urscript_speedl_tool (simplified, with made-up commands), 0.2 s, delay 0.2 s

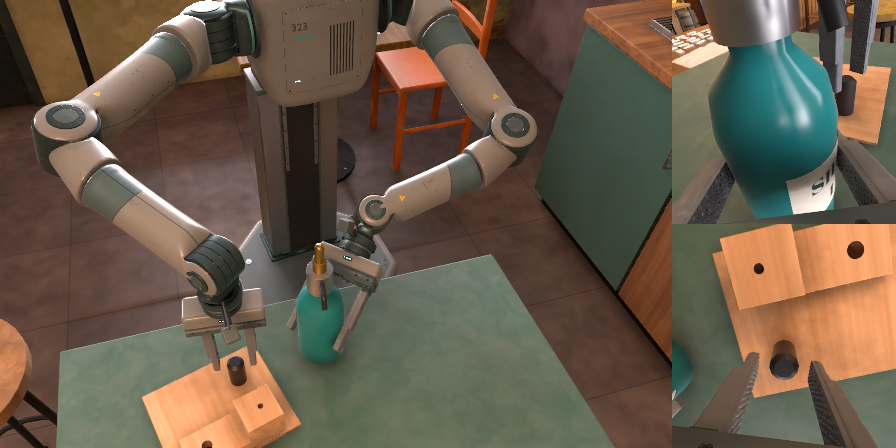R -175 923 573, 0 100 1, -98 0 -18, 53. L -32 929 631, -43 43 -79, -88 0 47, 87. Camera 998, 0 71 70, 100 -1 0

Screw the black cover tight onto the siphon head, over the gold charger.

right: speedl(in_tool([-0.001, 0.002, 0.016, 0.01, 0.02, 0.00]), a=5)
right: rq_move(150)
left: speedl(in_tool([0.000, 0.000, 0.000, 0.00, 0.00, 0.00]), a=5)
left: rq_move(99)
